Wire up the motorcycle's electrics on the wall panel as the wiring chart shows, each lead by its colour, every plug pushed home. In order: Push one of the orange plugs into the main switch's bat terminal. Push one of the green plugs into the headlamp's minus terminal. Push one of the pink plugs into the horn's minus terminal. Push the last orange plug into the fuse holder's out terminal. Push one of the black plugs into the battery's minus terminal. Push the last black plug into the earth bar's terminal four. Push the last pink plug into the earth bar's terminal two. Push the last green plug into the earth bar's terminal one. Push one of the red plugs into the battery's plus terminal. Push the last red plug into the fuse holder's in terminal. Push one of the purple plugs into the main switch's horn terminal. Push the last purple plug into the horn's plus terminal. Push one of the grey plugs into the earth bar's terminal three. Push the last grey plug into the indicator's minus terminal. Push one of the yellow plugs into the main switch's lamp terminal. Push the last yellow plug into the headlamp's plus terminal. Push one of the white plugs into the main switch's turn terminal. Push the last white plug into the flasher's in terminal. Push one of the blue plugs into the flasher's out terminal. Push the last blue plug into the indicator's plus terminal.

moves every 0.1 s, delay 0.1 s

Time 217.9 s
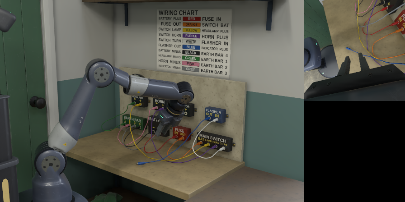C512 R504621654460584537568500573028e450549610

R482514512500482500500
R483516511500482500500
R484519508500482500500
R487521505500483500500
R490522504500483500500
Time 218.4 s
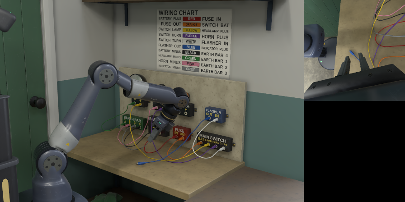C512 R494631660450584521539500592028e452552617

R492524501500482500500
R493524499500482500500
R494522498500483500500
R496518498500486500500
R498510499500492499500
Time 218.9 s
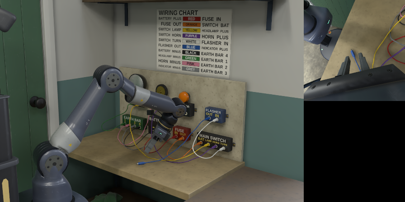C512 R490643661445583504507500600028e456557624

R498504500
R499501499500500500500
hold
hold
hold
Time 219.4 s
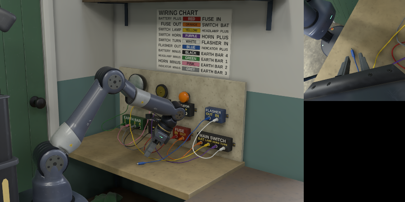C512 R490646661445584500499500600028e456558625

R497504498500507500500
R494509496500515500500
R493511495500517500500
R493512496500515500500
R492514498500509500500
